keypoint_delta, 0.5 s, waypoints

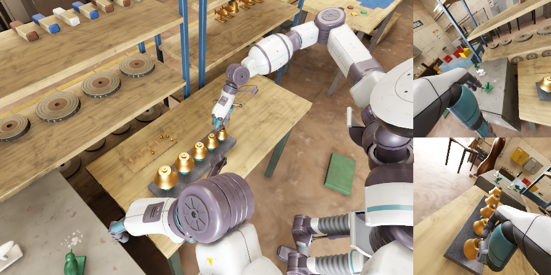R 92 876 790, 1 100 -1, -65 0 -76, 0, tips 24 42 133, 27 70 136, 9 56 79. L -91 555 187, 0 100 1, 99 0 -10, 119, tips 21 14 152, 30 -130 154, 6 -130 154. Base. Camera 992, 2 77 64, 100 -3 0

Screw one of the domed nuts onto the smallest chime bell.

R502502499502500505498500497t500499500i500501500m500500500 L500500500 B500500500
